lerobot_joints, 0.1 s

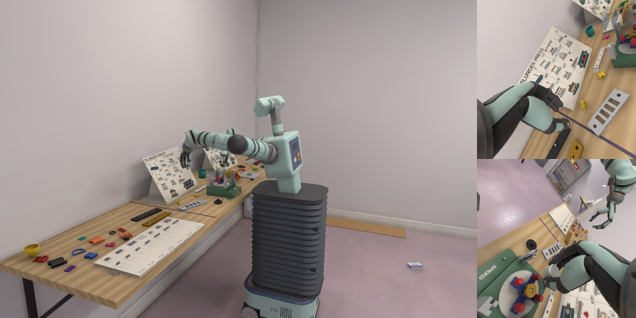R joints 78 31 -46 118 102 -96 34, 394 58 197, 12 -1 -99, 5 100 0, 19, tips 13 23 104, 20 54 106, 5 55 105. L joints 119 113 -103 113 128 -61 8, 465 388 251, 0 0 -100, -88 48 0, 23, tips 12 -22 105, 20 -57 105, 6 -57 105. Torso joints 190. Base. Camera -449 1860 687, 37 -90 -22, -92 -38 1
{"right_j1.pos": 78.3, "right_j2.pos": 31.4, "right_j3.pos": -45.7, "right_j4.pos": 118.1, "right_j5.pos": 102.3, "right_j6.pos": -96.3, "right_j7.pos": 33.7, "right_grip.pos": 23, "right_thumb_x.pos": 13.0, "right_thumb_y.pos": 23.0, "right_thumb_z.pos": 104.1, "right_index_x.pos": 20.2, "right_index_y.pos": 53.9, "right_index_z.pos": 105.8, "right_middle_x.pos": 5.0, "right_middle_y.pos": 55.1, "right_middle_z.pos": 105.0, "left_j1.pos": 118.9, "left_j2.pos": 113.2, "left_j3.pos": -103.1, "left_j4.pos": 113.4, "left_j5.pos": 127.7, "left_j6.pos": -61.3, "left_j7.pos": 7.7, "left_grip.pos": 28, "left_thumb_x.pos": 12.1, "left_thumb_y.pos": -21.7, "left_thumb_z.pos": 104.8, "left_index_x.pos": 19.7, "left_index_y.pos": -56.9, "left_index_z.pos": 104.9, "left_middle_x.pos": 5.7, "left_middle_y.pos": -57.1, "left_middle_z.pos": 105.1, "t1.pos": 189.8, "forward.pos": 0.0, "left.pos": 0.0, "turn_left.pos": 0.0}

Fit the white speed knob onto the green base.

{"right_j1.pos": 77.4, "right_j2.pos": 28.7, "right_j3.pos": -46.4, "right_j4.pos": 120.6, "right_j5.pos": 104.4, "right_j6.pos": -96.8, "right_j7.pos": 29.9, "right_grip.pos": 6, "right_thumb_x.pos": 13.6, "right_thumb_y.pos": 30.0, "right_thumb_z.pos": 102.4, "right_index_x.pos": 20.0, "right_index_y.pos": 50.0, "right_index_z.pos": 104.5, "right_middle_x.pos": 4.9, "right_middle_y.pos": 52.9, "right_middle_z.pos": 104.3, "left_j1.pos": 119.0, "left_j2.pos": 113.2, "left_j3.pos": -103.0, "left_j4.pos": 113.3, "left_j5.pos": 127.8, "left_j6.pos": -61.3, "left_j7.pos": 7.7, "left_grip.pos": 28, "left_thumb_x.pos": 12.2, "left_thumb_y.pos": -21.5, "left_thumb_z.pos": 104.8, "left_index_x.pos": 19.7, "left_index_y.pos": -56.9, "left_index_z.pos": 104.8, "left_middle_x.pos": 5.7, "left_middle_y.pos": -57.0, "left_middle_z.pos": 105.1, "t1.pos": 189.6, "forward.pos": 0.0, "left.pos": -0.2, "turn_left.pos": 0.0}
